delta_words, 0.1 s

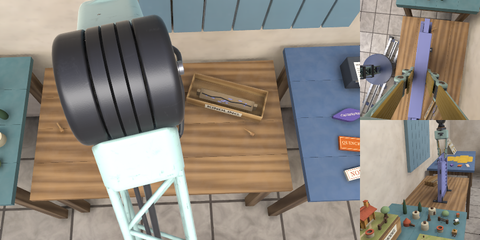R -187 999 485, -12 99 -8, -3 7 100, 35. Camera 1428, 0 93 37, 100 0 0

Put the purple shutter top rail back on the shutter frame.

R down 7 near 2 tipaway 4 close 35
